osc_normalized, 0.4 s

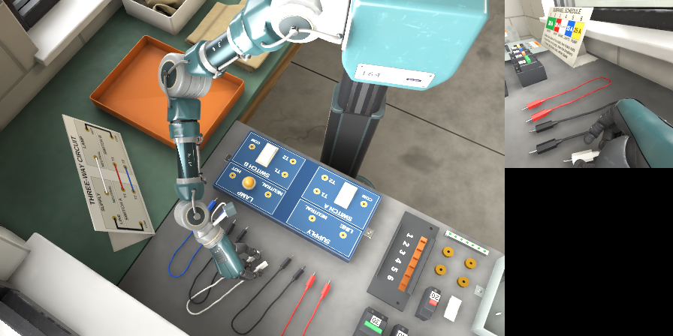R 404 -190 34, -21 61 -76, 94 34 2, 12, tips 15 28 124, 15 65 125, 6 44 74, -10 40 66, -21 39 60. Base. Camera 634 -103 1113, -41 -13 -90, -21 98 -5

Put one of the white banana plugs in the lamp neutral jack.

[0.003, 0.012, -0.112, 0.000, 0.000, 0.000, 0.75, 0.000, 0.000, 0.000, 0.000, 0.000, 0.000, 0.000, 0.000, 0.000, 0.000, 0.000, 0.000, 0.000, 0.000, 0.000, 0.000, 0.000, 0.000]
